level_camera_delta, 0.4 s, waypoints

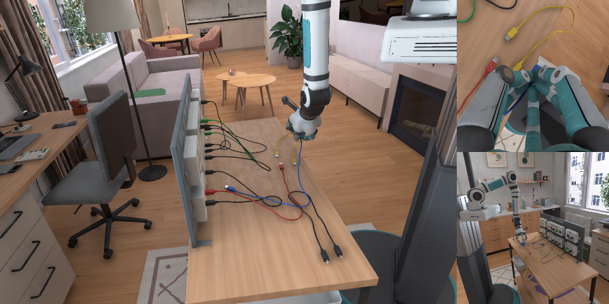R 225 466 938, -2 79 61, 96 18 -20, 10, tips 0 -12 145, 12 -4 145, 7 10 145, -8 12 145, -13 -5 146. Base. Camera 1410, -4 48 87, 100 9 0

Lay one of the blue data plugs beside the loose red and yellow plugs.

R476566466500495501496t500501499i498501500m499499499r500497499l502502499 B500500500
